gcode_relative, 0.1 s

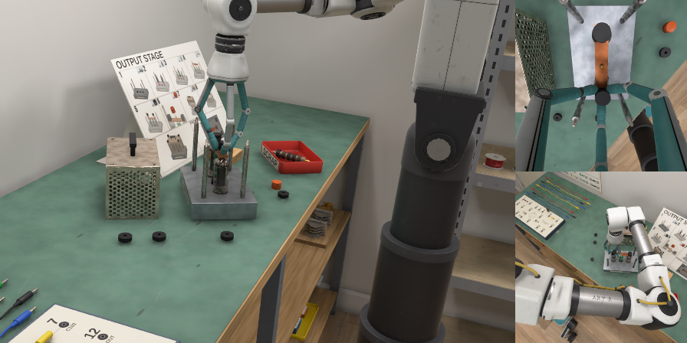R 432 -234 144, 0 0 -100, -100 -3 0, 17, tips 0 -12 199, 13 9 199, -15 9 199. Base. Camera 8 906 560, 27 -89 -36, -94 -32 9

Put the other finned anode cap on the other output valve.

G91 G1 X0.0 Y0.0 Z0.0 A0.0 B0.0 C0.0 S2.1
